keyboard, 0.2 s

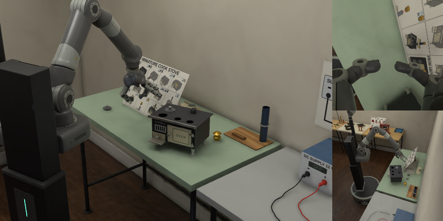R -155 914 2189, 5 96 26, 94 -13 32, 27, tips 0 -26 158, 30 123 158, 0 24 160, -30 120 161. Base. Camera 1057, 0 41 91, 100 0 0

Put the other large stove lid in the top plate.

> a36 f17 w37 i3 e5 ring 0 -1 1
